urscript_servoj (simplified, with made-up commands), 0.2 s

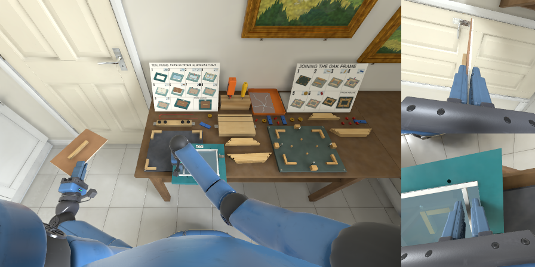R joints -38 23 70 0 -92 38, 468 85 36, 0 0 -100, 0 100 0, 16. L joints 67 -10 96 92 -62 -4, 414 502 179, 100 9 -1, -1 -1 -100, 10. Torso joints 711. Base. Head 0 55. Camera 103 0 856, 57 0 -82, 0 -100 0
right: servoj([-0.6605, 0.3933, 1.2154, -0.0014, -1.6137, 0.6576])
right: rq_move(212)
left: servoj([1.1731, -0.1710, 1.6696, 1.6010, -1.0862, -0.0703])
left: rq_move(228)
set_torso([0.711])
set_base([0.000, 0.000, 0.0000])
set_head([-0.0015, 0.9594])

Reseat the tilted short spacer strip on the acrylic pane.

right: servoj([-0.6605, 0.3928, 1.2162, -0.0014, -1.6139, 0.6580])
right: rq_move(199)
left: servoj([1.1732, -0.1711, 1.6683, 1.6061, -1.0868, -0.0754])
left: rq_move(255)
set_head([-0.0036, 0.9602])
